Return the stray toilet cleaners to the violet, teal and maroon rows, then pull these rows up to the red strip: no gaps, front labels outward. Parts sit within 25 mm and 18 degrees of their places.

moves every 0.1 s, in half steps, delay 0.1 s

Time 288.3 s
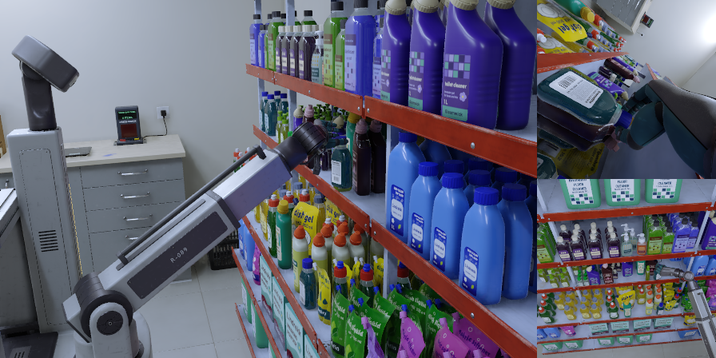C515 R559578637581516556443500582027t514526621i521568623m504569623r488563619l473565608e515579578

R543510474500492500500
R534514483500494500500
R526516488500496500500
R516510495500498500500
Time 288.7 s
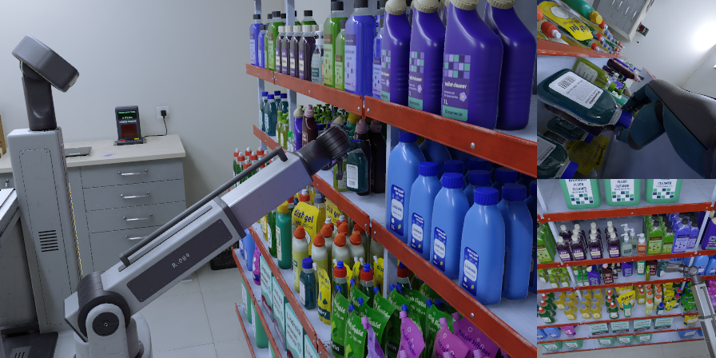C515 R566580634578517560439500579027t514526621i521568623m504568623r488563619l473565608e524581574

hold
hold
Rt501518495
hold
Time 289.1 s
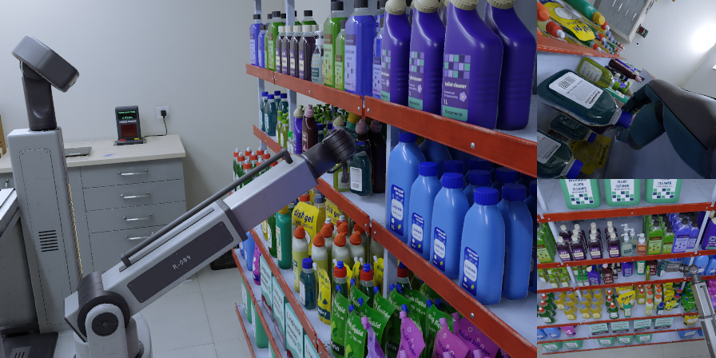C515 R567581634578517561438500579027t514526621i521568623m504569623r488563619l473565608e525581574

hold
hold
hold
Rt502519494
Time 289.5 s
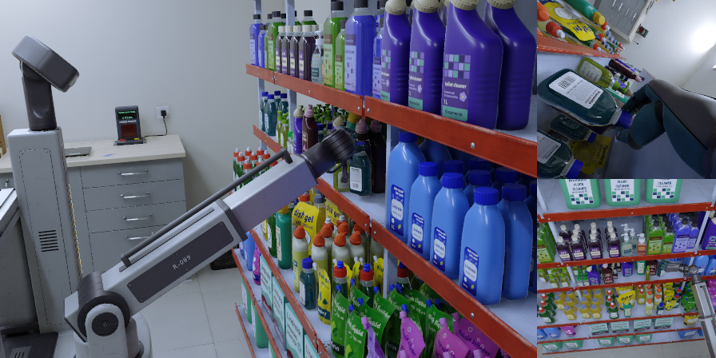C515 R567581634578517561438500579027t514526622i521568623m504568623r488563619l473565608e525581574

R505502497
R517510496498498501500
R528516496497496502500
R533514500497496502500
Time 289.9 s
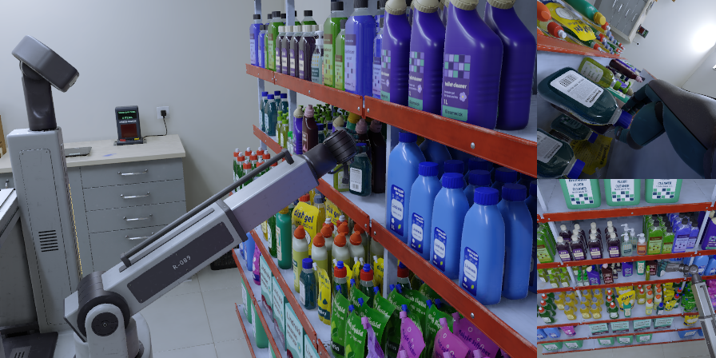C515 R569583634577518561438501578027t515526622i521568623m504568623r488563619l473565608e529582573

R532510501498496501500
R519512500
R506514498
R501508497
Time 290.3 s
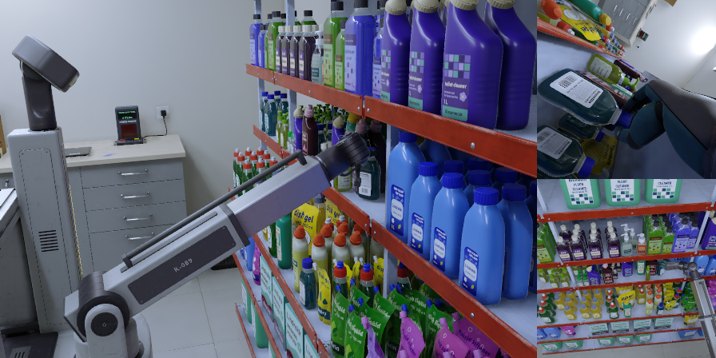C515 R574587634575519563436501577027t515526622i521568623m504568623r488563619l473565608e534584574

R501502497t501515496i500492499m500494498
Rt500505499i500497500m500498500
Rt500499500i500501500m500501500
R502500499r500501500l500501500
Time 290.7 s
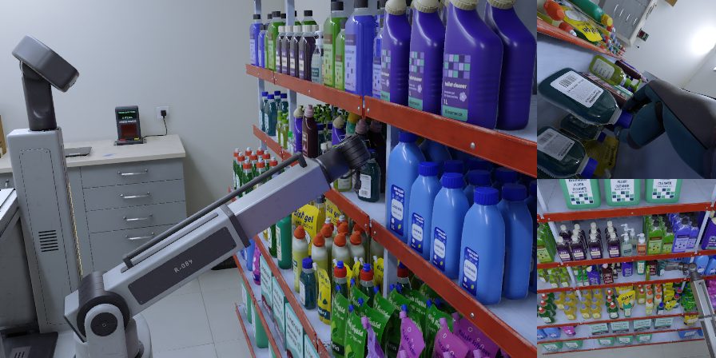C515 R574587634575519563436501577029t515525622i521569623m504569624r488563619l473565608e534584574

Rt500499500r500502500l500502500
Rt500499500i500501500m500501500
Rt500497500i500503500m500503500r500504500l500504500
Rt500493500i500507500m500508500r500509500l501506500
